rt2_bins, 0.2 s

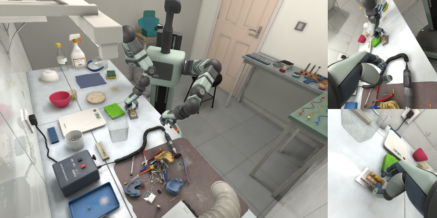R 400 -126 27, 7 14 -99, 51 -86 -8, 10, tips 14 22 91, 15 53 92, 5 36 59, -8 34 52. L 554 113 114, 0 0 -100, 35 94 -1, 24, tips 12 -21 105, 20 -58 105, 5 -58 105, -8 -34 55. Base. Camera 1197 128 728, -78 -6 -62, -16 98 11

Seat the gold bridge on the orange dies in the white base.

0 128 128 129 127 129 128 229 128 129 128 128 128 128 128 128 129 128 128 129 128 128 128 128 128 128 179 128 128 128 128 128 128 128 128 128 128 128 128 128 128 128
